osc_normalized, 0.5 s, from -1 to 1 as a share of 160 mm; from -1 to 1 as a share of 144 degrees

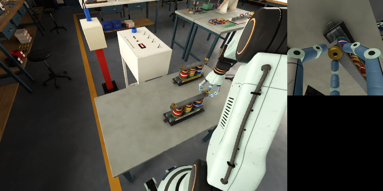R 330 -386 169, 0 1 -100, -43 90 1, 37, tips 0 -27 146, 23 13 146, -23 13 146. Base. Camera 43 178 709, 59 -27 -76, -42 -91 0

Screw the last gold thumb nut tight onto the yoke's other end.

[0.000, 0.000, 0.000, 0.000, 0.000, 0.000, 0.65, 0.000, 0.031, 0.003, -0.047, -0.027, 0.002, 0.054, -0.025, 0.000, 0.000, 0.000, 0.000]
